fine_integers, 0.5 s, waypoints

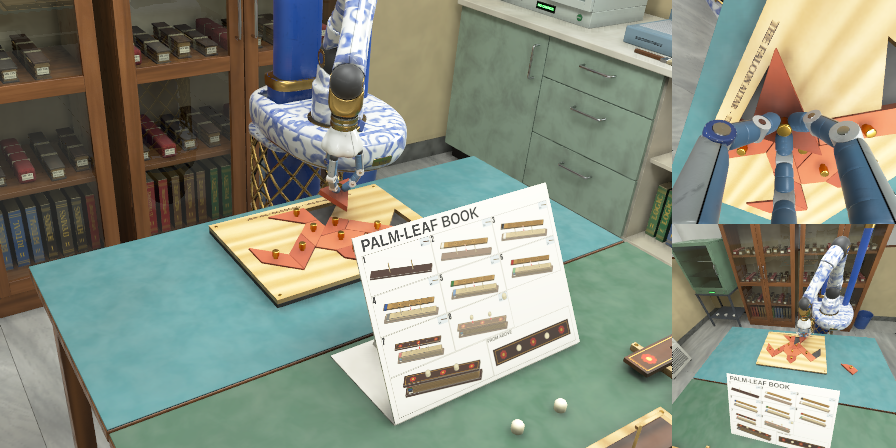R 372 -191 87, -6 1 -100, 100 3 -6, 8, tips 0 -13 145, 11 7 146, -10 6 145. Base. Camera 1627 -1029 849, -72 48 -50, 53 85 4
37213,-19091,8701,-21562,-22180,536,841,0,-1257,14540,1099,681,14560,-951,577,14524,0,0,0

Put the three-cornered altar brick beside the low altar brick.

36053,-22288,6753,-23607,-20102,678,0,0,398,13566,-1082,-628,12978,1135,-549,13121,1,27,0
